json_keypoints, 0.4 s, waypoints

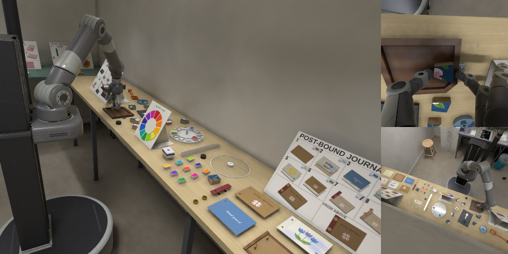R 439 438 36, 0 8 -100, -9 99 8, 53, tips 0 -39 176, 30 118 163, 0 37 178, -30 119 161. Base. Camera 49 -1183 625, 49 77 -40, 86 -49 12
{"arm": {"points": [439.2, 427.9, 155.7, 442.0, 401.4, 33.2, 435.7, 474.0, 39.1], "thumb": [0.0, -39.3, 176.0], "index": [30.3, 117.9, 162.9], "middle": [0.0, 37.1, 178.3], "ring": [-30.3, 119.4, 161.4]}, "base": [0.0, 0.0, 0.000]}

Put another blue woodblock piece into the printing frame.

{"arm": {"points": [439.6, 427.6, 165.5, 442.9, 396.1, 42.5, 435.7, 478.6, 49.3], "thumb": [0.0, -44.3, 176.0], "index": [30.3, 124.4, 157.3], "middle": [0.0, 42.1, 178.3], "ring": [-30.3, 123.9, 157.6]}}
